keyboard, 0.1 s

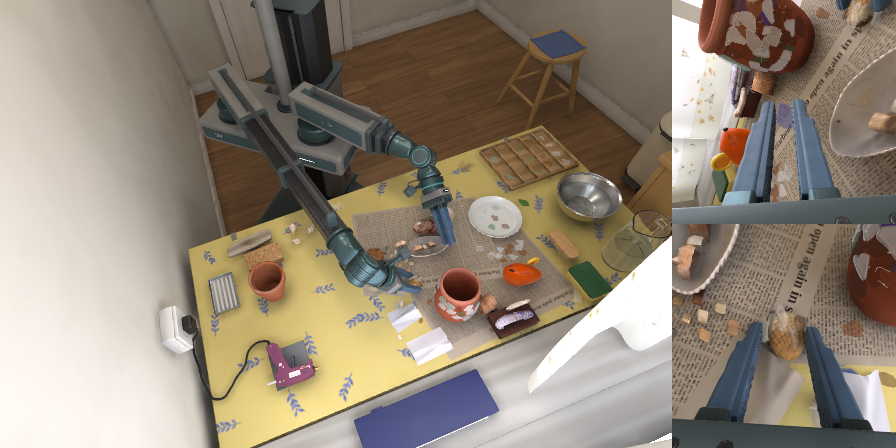R 108 1011 489, 56 80 22, 36 0 -93, 38. L 210 937 577, 21 48 -85, -57 77 29, 14. Camera 1031, -9 82 57, 99 11 0

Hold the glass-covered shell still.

R> x2 L> a9 f1 s3 k1 q2 j8 x2
